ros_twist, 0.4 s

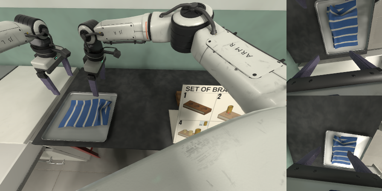R 575 40 163, 9 20 -98, -91 41 0, 113. L 654 209 173, 9 19 -98, -91 41 0, 128. Base. Camera 140 -28 555, 57 -23 -79, -38 -93 0

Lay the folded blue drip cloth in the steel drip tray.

right_twist: {linear: {x: -0.016, y: -0.009, z: -0.168}, angular: {x: 0.27, y: -0.12, z: 0.00}}
right_gripper: {position: 0.044}
left_twist: {linear: {x: 0.000, y: 0.000, z: 0.000}, angular: {x: 0.00, y: 0.00, z: 0.00}}
left_gripper: {position: 0.128}
cmd_vel: {linear: {x: 0.000, y: 0.000}, angular: {z: 0.000}}
